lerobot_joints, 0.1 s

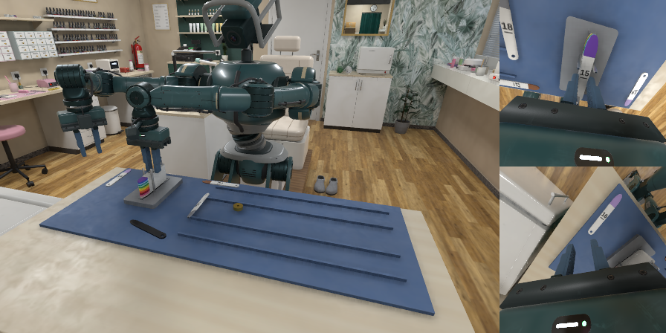R joints 99 64 -85 97 -84 102 -19, 457 -350 128, 0 1 -100, -80 60 1, 30. L joints 97 -17 -89 58 -84 92 -105, 434 -163 86, -1 0 -100, -1 -100 0, 17. Torso joints 351. Base. Camera 1073 310 442, -87 -25 -43, -27 96 0
{"right_j1.pos": 98.9, "right_j2.pos": 63.8, "right_j3.pos": -85.5, "right_j4.pos": 96.9, "right_j5.pos": -84.1, "right_j6.pos": 101.9, "right_j7.pos": -19.0, "right_grip.pos": 27, "left_j1.pos": 96.7, "left_j2.pos": -16.6, "left_j3.pos": -89.4, "left_j4.pos": 58.4, "left_j5.pos": -83.5, "left_j6.pos": 92.4, "left_j7.pos": -105.3, "left_grip.pos": 15, "t1.pos": 351.3, "forward.pos": 0.0, "left.pos": 0.0, "turn_left.pos": 0.0}

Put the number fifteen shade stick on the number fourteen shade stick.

{"right_j1.pos": 98.7, "right_j2.pos": 64.1, "right_j3.pos": -85.5, "right_j4.pos": 97.7, "right_j5.pos": -84.1, "right_j6.pos": 101.6, "right_j7.pos": -16.2, "right_grip.pos": 27, "left_j1.pos": 96.7, "left_j2.pos": -16.6, "left_j3.pos": -89.4, "left_j4.pos": 58.4, "left_j5.pos": -83.5, "left_j6.pos": 92.4, "left_j7.pos": -105.3, "left_grip.pos": 0, "t1.pos": 351.3, "forward.pos": 0.0, "left.pos": 0.0, "turn_left.pos": 0.0}
